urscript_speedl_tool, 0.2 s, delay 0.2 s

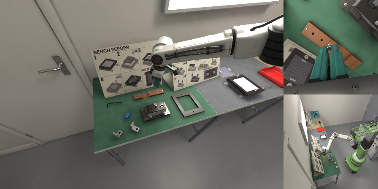R 93 451 450, 0 100 0, -39 0 -92, 8. Base. Head -22 50. Camera 569, 0 77 64, 100 0 0

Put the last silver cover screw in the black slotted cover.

speedl(in_tool([0.008, 0.056, 0.002, 0.00, 0.00, -1.18]), a=5)
rq_move(255)
set_base([0.000, 0.000, 0.00])
set_head([0.00, 0.00])
